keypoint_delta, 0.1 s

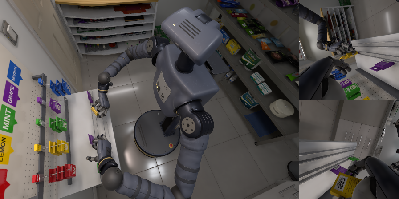R -260 815 332, -66 53 -53, 72 23 -66, 47, tips 15 13 124, 23 76 126, 6 75 126, -10 41 57, -22 41 52. L -204 704 99, -82 56 13, -25 -15 -96, 75, tips 15 -1 124, 24 -92 125, 7 -92 126, -10 -41 66, -21 -39 59. Base. Camera 948, 8 88 47, 100 -9 0

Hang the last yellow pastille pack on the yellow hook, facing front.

R500490496524501465512499498t501512499i499495499m501494499r499501499l500500500 L505504503487490524516501521t500500500i500500500m500500500l500500500 B500500500
